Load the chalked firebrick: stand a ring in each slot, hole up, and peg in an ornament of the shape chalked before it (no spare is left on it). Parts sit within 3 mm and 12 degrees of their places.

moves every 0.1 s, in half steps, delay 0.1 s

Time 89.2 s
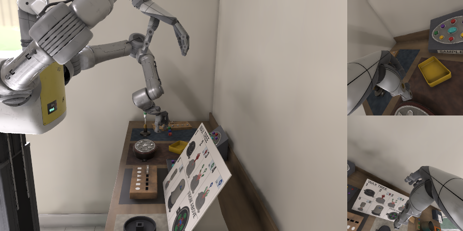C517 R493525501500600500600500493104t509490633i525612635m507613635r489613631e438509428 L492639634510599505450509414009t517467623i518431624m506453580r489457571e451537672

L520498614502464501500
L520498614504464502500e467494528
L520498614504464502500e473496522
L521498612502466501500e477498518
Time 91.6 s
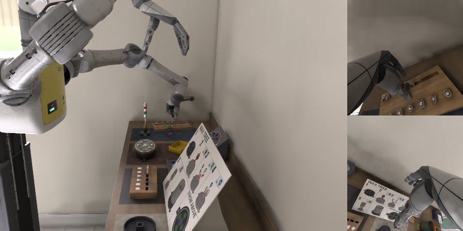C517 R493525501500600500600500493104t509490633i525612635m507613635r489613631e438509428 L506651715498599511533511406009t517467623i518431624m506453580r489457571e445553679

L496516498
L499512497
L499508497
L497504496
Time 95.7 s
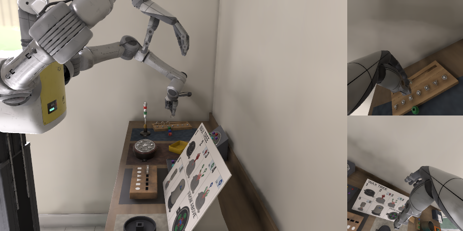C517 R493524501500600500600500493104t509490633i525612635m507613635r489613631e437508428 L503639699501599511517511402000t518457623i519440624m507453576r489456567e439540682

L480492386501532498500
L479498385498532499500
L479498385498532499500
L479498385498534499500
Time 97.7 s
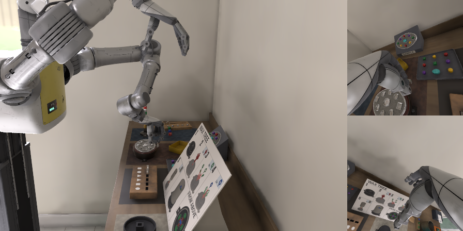C517 R493525500500600500600500493104t509490633i525612635m507613635r489613631e438508428 L484639582512599500416510447000t518457623i519440624m507453576r489456567e474543636

L479498390496534498500e525506414
L480500391496534500500
L479502392497532501500
L481506398497530501500
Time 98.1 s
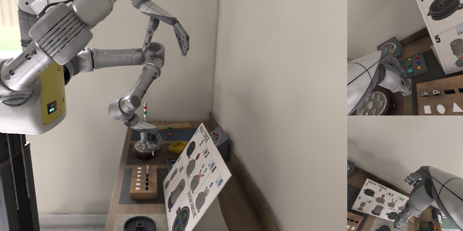C517 R493525500500600500600500493104t509490633i525612635m507613635r489613631e438509429 L480639559512599495406510468000t518457623i519440624m507453576r489456567e479545618

L484510410498528499500
L488518428498524499500
L490524445496518500500
L492528469497510501500
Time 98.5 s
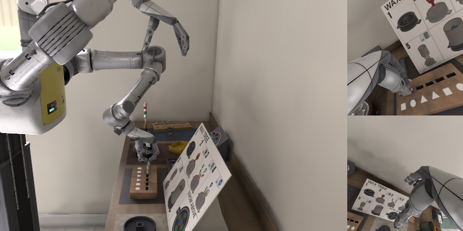C517 R493525500500600500600500493104t509490633i525612635m507613635r489613631e438509429 L478643543511599493402510484000t518457623i519440624m507453576r489456567e480548606

L495526488
L497516501
L497506501498500499500
hold
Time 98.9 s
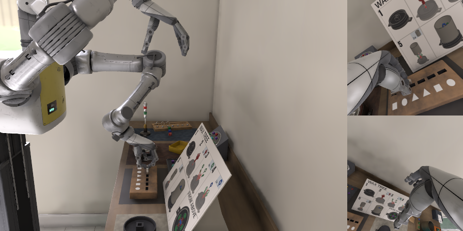C517 R493525500500600500600500493104t509490633i525612635m507613635r489613631e438509429 L477647541511599492401510486000t518457623i519440624m507453576r489456567e480552604

hold
hold
hold
L500498504
L499498506
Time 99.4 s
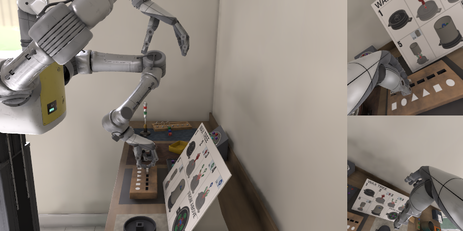C517 R493525500500600500600500493104t509490633i525612635m507613635r489613631e437509428 L477647541511599492401510486000t518457623i519440624m507453576r489456567e480552604

L499500506
hold
hold
hold
L498506499498498504500
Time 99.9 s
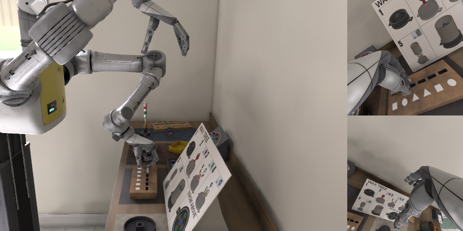C517 R493525500500600500600500493104t509490633i525612635m507613635r489613631e438509429 L478647542511599492401510486000t518457623i519440624m507453576r489456567e480552605

L498514499498498508500
L500516500498498508500
L499510502
hold
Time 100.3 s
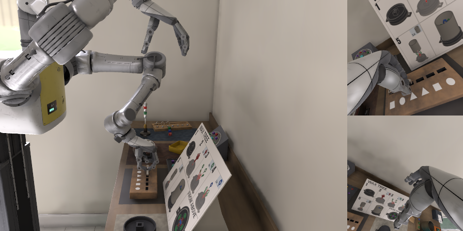C517 R493525500500600500600500493104t509490633i525612635m507613635r489613631e438509429 L478650541507599491401505485000t518457623i519440624m507453576r489456567e480554606

L497500501
L497500501
hold
hold
hold
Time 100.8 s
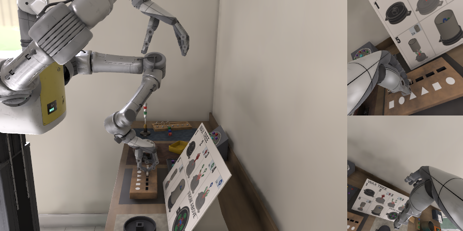C517 R493525500500600500600500493104t509490633i525612635m507613635r489613631e438509429 L478650541507599491401505485000t518457623i519440624m507453576r489456567e480554606

L499502502
L499506502
L499508502
L499508502
L499506502
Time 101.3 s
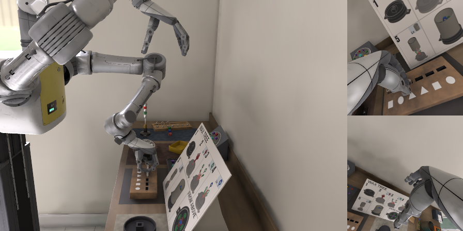C517 R493525500500600500600500493104t509490633i525612635m507613635r489613631e438509429 L478652541507599491401505485000t518457623i519440624m507453576r489456567e480555606

L497504501
hold
hold
L498500504
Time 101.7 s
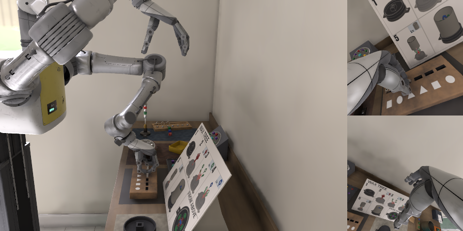C517 R493525500500600500600500493104t509490633i525612635m507613635r489613631e438509429 L478652541507599491401505485000t518457623i519440624m507453576r489456567e480556605

hold
Lt500498499i500502500
Lt500499500i500501500
Lt500501500i500499500
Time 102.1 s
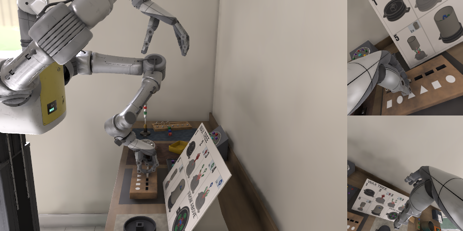C517 R493525500500600500600500493104t509490633i525612635m507613635r489613631e438509429 L478653541507599491401505485000t518458623i519440624m507453576r489456567e480556605

hold
L499496502t500501500i500498500
L497484501t500502500
L498470504t499504500i499497500m500500501r500500501
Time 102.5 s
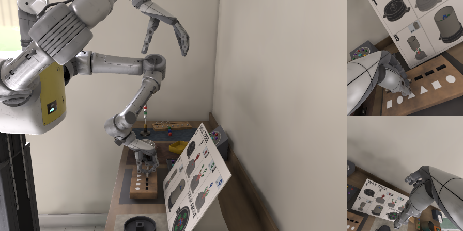C517 R493525500500600500600500493104t509490633i525612635m507613635r489613631e438509429 L478652541507599491401505485000t518459623i519438624m507453576r489456567e480555606

L501456516501496498500t499507499i499494499m500500502r500501502
L502448535501490498500t499508499i499492499m500500502r500501503
L505450564500480500500i499495500m500500502
L508460590500474500500m500500502
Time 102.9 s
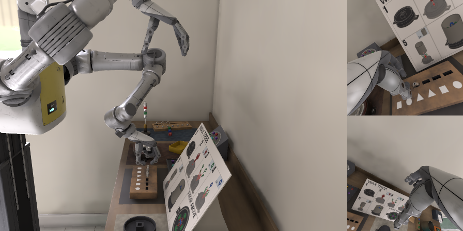C517 R493525500500600500600500493104t509490633i525612635m507613635r489613631e438509429 L478642548508599492403506478009t517467622i518430623m507453578r489457570e480548612

L512476608503470499500m500500502r500500501
L512488612503468499500
L511494614503466499500i500501500
L511498614503466499500
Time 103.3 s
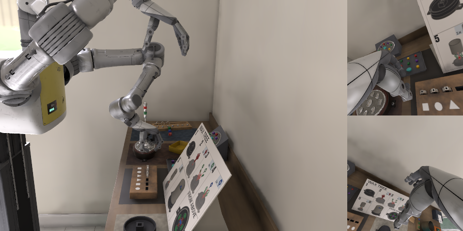C517 R493525500500600500600500493104t509490633i525612635m507613635r489613631e437509428 L481639570510599494410507457010t517468622i518430624m507454580r489457571e477544629

L511500614504466502500
L512500615504466502500
L512498615504466500500
L512498612503466499500
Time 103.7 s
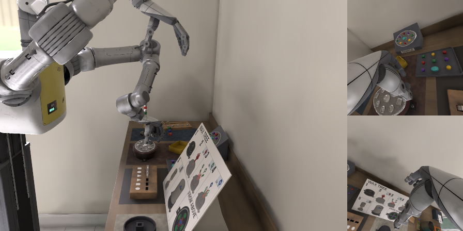C517 R493525500500600500600500493104t509490633i525612635m507613635r489613631e438509428 L484639594510599498423507437010t517468622i518430624m507454580r489457571e470542647

L512498612503466499500e457484574
L512498612503466499500e454482571
L512498612504466500500
L512500612504466502500
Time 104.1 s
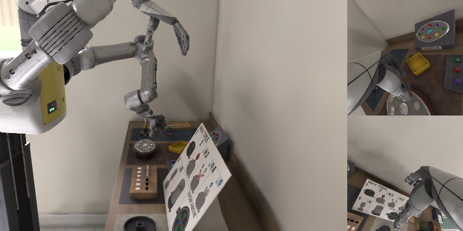C517 R493525501500600500600500493104t509490633i525612635m507613635r489613631e438509428 L487639617510599502440508420010t517468622i518430624m507454580r489457571e460539662

L512500612504466502500
L512498612502466501500
L512496612503466499500
L513498610502468501500
